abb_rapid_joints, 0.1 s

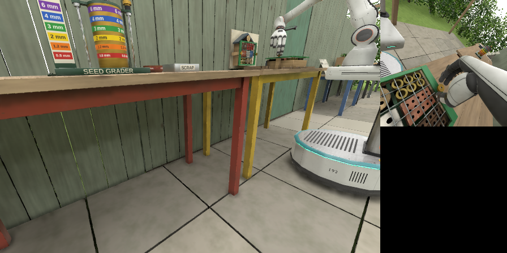R joints 3 18 97 4 103 -158, 525 98 921, -1 5 -100, -38 92 5, 33, tips 21 39 177, 33 93 178, 9 94 178, -14 57 94, -31 55 84. Torso joints 399. Base. Camera -27 1587 807, 70 -63 -33, -67 -74 -2
MoveAbsJ [3.3,18.3,96.5,3.6,103.3,-157.9], vmax, fine, tool0;
g_MoveTo 32.8;
Set_thumb [21.1,39.4,176.6];
Set_index [33.4,93.0,178.0];
Set_middle [9.4,94.1,177.6];
Set_ring [-14.0,56.8,93.8];
Set_little [-30.5,55.4,84.2];
Set_torso [399.2];
Set_base [0.0,0.0,0.0];

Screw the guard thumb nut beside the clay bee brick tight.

MoveAbsJ [3.2,18.7,96.1,3.0,103.8,-157.4], vmax, fine, tool0;
Set_thumb [20.4,38.6,176.6];
Set_ring [-14.1,56.9,93.8];
Set_little [-29.8,55.6,83.7];
